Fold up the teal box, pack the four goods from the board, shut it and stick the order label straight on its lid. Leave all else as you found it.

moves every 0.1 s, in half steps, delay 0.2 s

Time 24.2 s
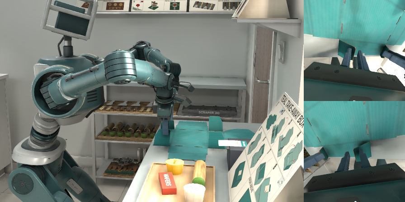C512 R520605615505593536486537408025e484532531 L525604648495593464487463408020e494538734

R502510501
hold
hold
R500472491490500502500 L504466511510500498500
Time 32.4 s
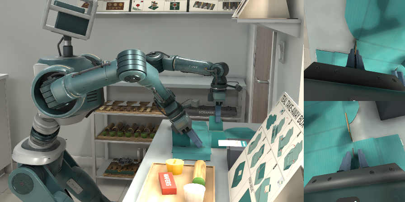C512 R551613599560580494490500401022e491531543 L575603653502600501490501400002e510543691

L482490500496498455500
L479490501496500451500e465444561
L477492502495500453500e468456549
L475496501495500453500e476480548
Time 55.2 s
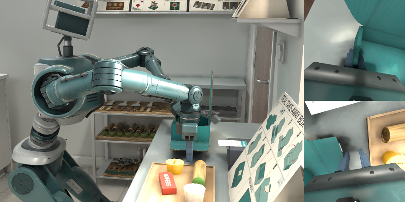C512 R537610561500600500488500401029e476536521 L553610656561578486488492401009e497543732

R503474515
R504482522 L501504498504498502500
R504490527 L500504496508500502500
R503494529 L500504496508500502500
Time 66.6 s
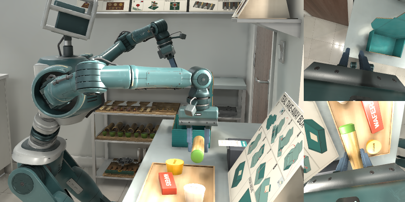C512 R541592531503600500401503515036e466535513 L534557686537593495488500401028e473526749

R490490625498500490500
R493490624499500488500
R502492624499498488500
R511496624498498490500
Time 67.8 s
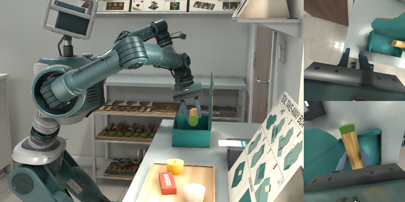C512 R546590613526597496404526512036e492522553 L534557686537593495488500401028e473526749

R510500537e504498536
hold
hold
R501498498
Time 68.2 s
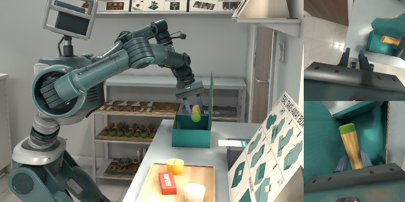C512 R550591628530595496405530512036e495523566 L534558686537593495488500401028e473526749

R503504499
R512532499
R520560497
R517572497
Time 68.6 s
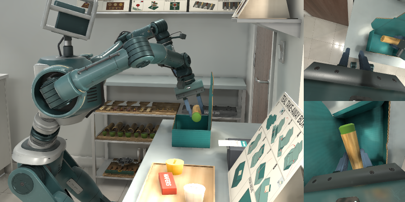C512 R550591628530595496405530512036e495523566 L534557686537593495488500401028e473526749

R510568498
R505556498
R502540501501500498508
R500522500
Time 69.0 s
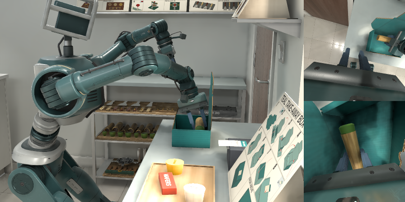C512 R554606627530595496405530512036e499531568 L534557686537593495488500401028e473526749

hold
hold
hold
hold
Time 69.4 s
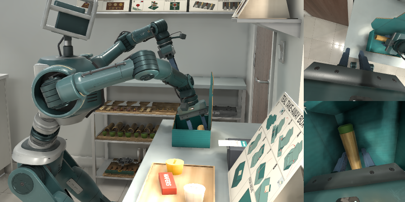C512 R554611627531595497406531512044e500534568 L534557686537593495488500401028e473526749

hold
R486460502
R472418502499498502534
R461398493497486505500
R454400476497472510500
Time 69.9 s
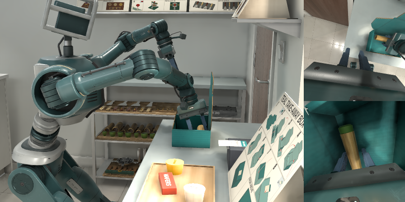C512 R553608627531595497406531512044e499532567 L534558686537593495488500401028e473526749

R460432433496468512500e466466422
R468470392495468513500e462488398
R472490374495470513500e457508391
R475494368495470513500e450516391
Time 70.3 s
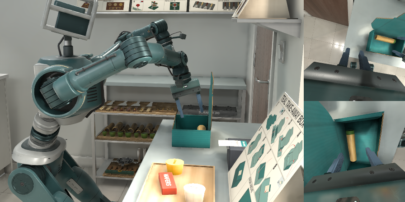C512 R544588620526597499404526495072e492522556 L534557686537593495488500401028e473526749

R476496371496470512500e447520401
R474498370496470512500e444524411
R471502371495472513500e440526420
R470504373495472513500
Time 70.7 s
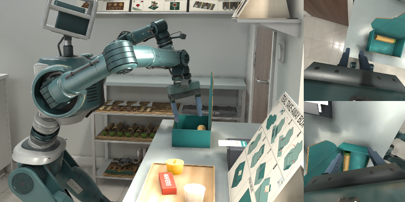C512 R539586592518598502406518472078e482524533 L534557686537593495488500401028e473526749

R470508375496470512500
R469514376496470512500
R468516383495474511500
R470514395495476509500e452522467
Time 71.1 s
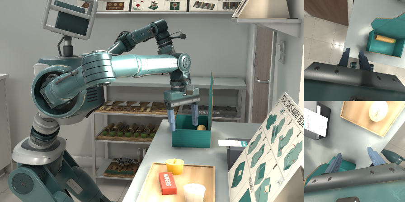C512 R532587564509600502413509451078e468531516 L534557686537593495488500401028e473526749

R476512414495478509500
R482510430496484507500
R490506461498492504500
R496502489
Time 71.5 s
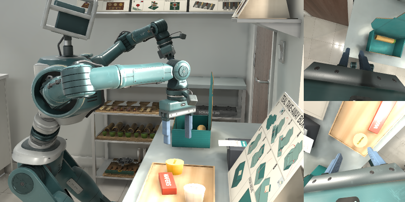C512 R526590540502600501424502435078e457538507 L534557686537593495488500401028e473526749

hold
R502500501500500500500
hold
hold
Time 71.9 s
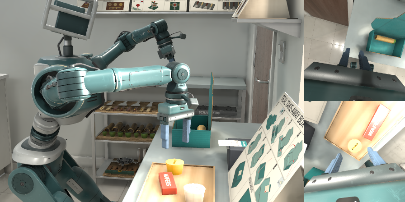C512 R525590535500600500426500433078e455539506 L534557686537593495488500401028e473526749

R497528501500500500497
R497558501
R498566499
R498560499500500500497
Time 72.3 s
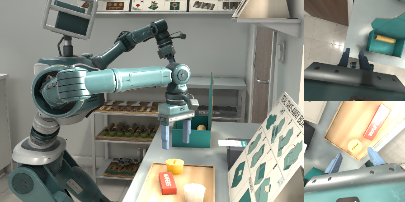C512 R525593535500600500426500433078e455540506 L534557686537593495488500401028e473526749

R498548499
R500536500500500500497
R500518500
R500506500
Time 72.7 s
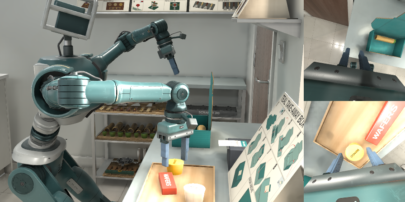C512 R524606535500600500426500433072e455544505 L534557686537593495488500401028e473526749

hold
R500500500500500500497
hold
R500498500500500500497
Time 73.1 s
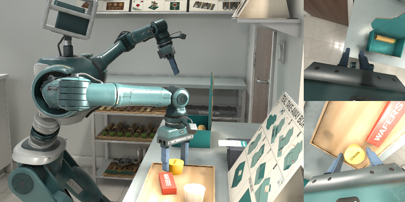C512 R524609535500600500426500433069e456545505 L534557686537593495488500401028e473526749

hold
R500500500500500500497
hold
R500500500500500500497
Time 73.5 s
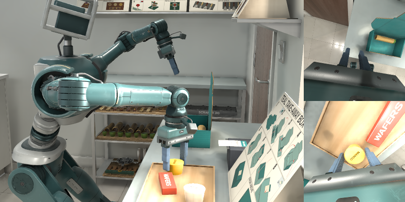C512 R524608535500600500426500433063e456545505 L534557686537593495488500401028e473526749

hold
R500500500500500500497
hold
R500500500500500500497
hold
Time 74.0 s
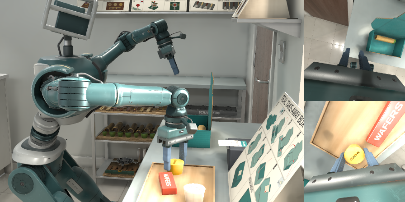C512 R524608535500600500426500433056e456545505 L534557686537593495488500401028e473526749

R500500500500500500497
hold
R500500500500500500497
R500494500
R500468500e495482502
R502438505
R505418530500494500500
R509416561500488500500
R515442598500480500500
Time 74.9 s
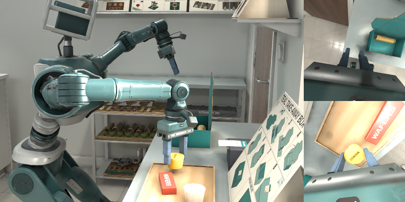C512 R524601536500600500426500433055e455542506 L534557686537593495488500401028e473526749

R520470624500476500500
R523488635500474500500e575462560
R524490633500474500500e575464569
R523492635500474500500e575472578
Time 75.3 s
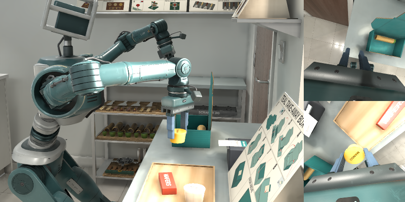C512 R527588556500600500436500423055e465534513 L534557686537593495488500401028e473526749

R521498634500474500500e572482584
R524500633500472500500e568488591
R523504635501472498500e564494600
R524504633501474498500e555500604
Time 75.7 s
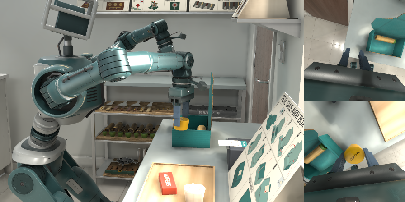C512 R532587586500600499453499412055e482528530 L534557686537593495488500401028e473526749

R523504631500474500500e549506610
R522504625500476500500e539508609
R522506616501478498500e529512607
R518504597501480498500e518514592
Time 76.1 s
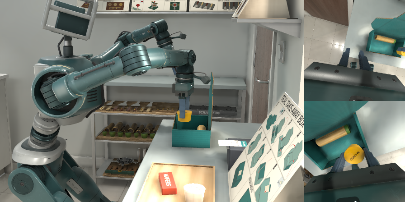C512 R537588616500600499472499404055e495528554 L534557686537593495488500401028e473526749

R514502574500484500500
R509500540
hold
hold
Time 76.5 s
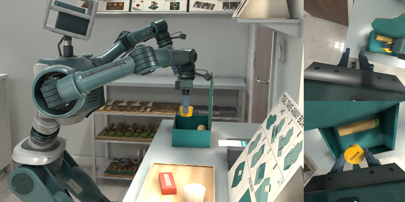C512 R540589638499600499487499401055e499531575 L534557686537593495488500401028e473526749

R501498498501500498500
hold
R500506500
R501534498
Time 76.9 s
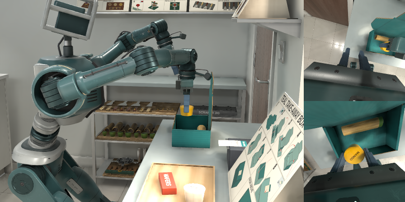C512 R541589639500600500488500401055e499531577 L534557686537593495488500401028e473526749

R501564498
R500574500
R502570501
R500556500
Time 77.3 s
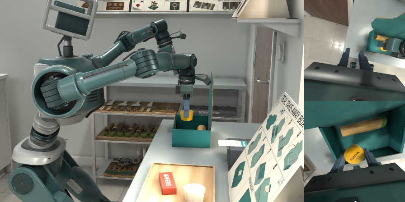C512 R541596639500600500488500401055e500534576 L534557686537593495488500401028e473526749

R500542500500500500508
R501520498
R500506500
hold
